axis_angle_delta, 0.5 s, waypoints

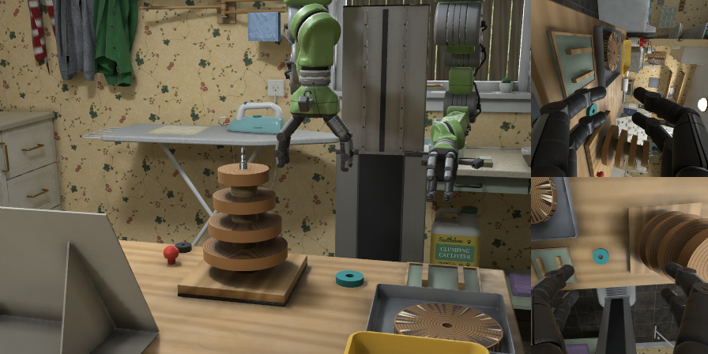R 643 -78 1122, 0 -1 -100, -5 -100 1, 111, tips 19 -63 147, 18 63 146, -18 63 147, -18 -64 147. L 434 164 1028, 96 -8 -28, 28 -2 96, 32, tips 18 24 146, 18 -24 146, -18 -24 147, -18 25 147. Base. Camera 1856 139 1391, -94 -25 -24, -25 97 -2

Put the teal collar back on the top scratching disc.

right position: -2.9 6.7 -19.0; rotation: 0.06 -0.02 1.00 2.3; gripper: 11.1; thumb: 0.0 -0.1 0.0; index: 0.0 0.0 0.0; middle: 0.0 0.1 0.0; ring: 0.0 -0.1 0.0
left position: 0.0 -0.1 0.0; rotation: 0.26 -0.49 -0.83 0.1; gripper: 3.2; thumb: 0.0 -0.1 0.0; index: 0.0 0.0 0.0; middle: 0.0 0.0 0.0; ring: 0.0 0.0 0.0
base: 0.0 0.0 0.0
